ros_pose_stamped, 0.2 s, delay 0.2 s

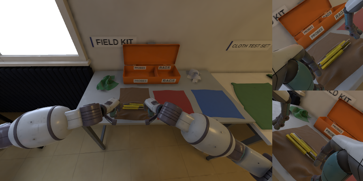R 561 -82 875, 15 5 -99, 95 27 15, 25, tips 21 36 153, 30 80 155, 6 81 154. L 557 132 876, 14 -4 -99, -95 26 -15, 22, tips 21 -37 153, 30 -79 155, 5 -79 155. Base. Head 0 45. Camera 196 0 1447, 71 0 -71, 0 -100 0
right_pose: {position: {x: 0.5609, y: -0.0819, z: 0.8747}, orientation: {x: 0.599, y: 0.797, z: 0.064, w: 0.044}}
right_gripper: {position: 0.0247}
right_thumb: {thumb_x: 0.0212, thumb_y: 0.0356, thumb_z: 0.1529}
right_index: {index_x: 0.0303, index_y: 0.0805, index_z: 0.1545}
right_middle: {middle_x: 0.0056, middle_y: 0.0808, middle_z: 0.1545}
left_pose: {position: {x: 0.5573, y: 0.1320, z: 0.8759}, orientation: {x: -0.605, y: 0.792, z: -0.060, w: 0.044}}
left_gripper: {position: 0.0221}
left_thumb: {thumb_x: 0.0213, thumb_y: -0.0367, thumb_z: 0.1533}
left_index: {index_x: 0.0301, index_y: -0.0794, index_z: 0.1549}
left_middle: {middle_x: 0.0054, middle_y: -0.0791, middle_z: 0.1546}
base: {forward: 0.0000, left: 0.0000, turn_left: 0.000}
head: {pan: 0.001, tilt: 0.786}

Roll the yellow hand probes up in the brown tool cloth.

right_pose: {position: {x: 0.5500, y: -0.0772, z: 0.8702}, orientation: {x: 0.581, y: 0.804, z: 0.106, w: 0.071}}
right_gripper: {position: 0.0361}
right_thumb: {thumb_x: 0.0211, thumb_y: 0.0288, thumb_z: 0.1529}
right_index: {index_x: 0.0303, index_y: 0.0872, index_z: 0.1544}
right_middle: {middle_x: 0.0055, middle_y: 0.0873, middle_z: 0.1545}
left_pose: {position: {x: 0.5472, y: 0.1272, z: 0.8717}, orientation: {x: -0.585, y: 0.801, z: -0.102, w: 0.072}}
left_gripper: {position: 0.0320}
left_thumb: {thumb_x: 0.0213, thumb_y: -0.0304, thumb_z: 0.1533}
left_index: {index_x: 0.0302, index_y: -0.0850, index_z: 0.1549}
left_middle: {middle_x: 0.0054, middle_y: -0.0850, middle_z: 0.1546}
base: {forward: -0.0001, left: 0.0000, turn_left: 0.000}
